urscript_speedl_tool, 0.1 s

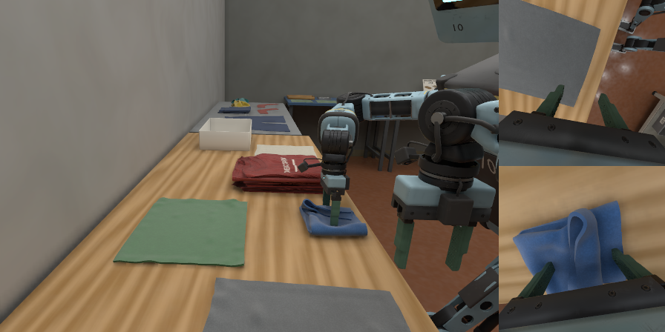R 242 416 874, 0 100 -9, 4 9 100, 107. L 264 269 419, 0 100 0, 100 0 -3, 65. Base. Camera 441, 1 30 95, 100 -2 0

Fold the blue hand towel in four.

speedl(in_tool([0.001, -0.008, -0.049, -0.09, 0.07, -0.08]), a=5) # right
rq_move(7) # right
speedl(in_tool([0.000, 0.000, 0.000, 0.00, 0.00, 0.00]), a=5) # left
rq_move(104) # left
set_base([0.000, 0.000, 0.00])
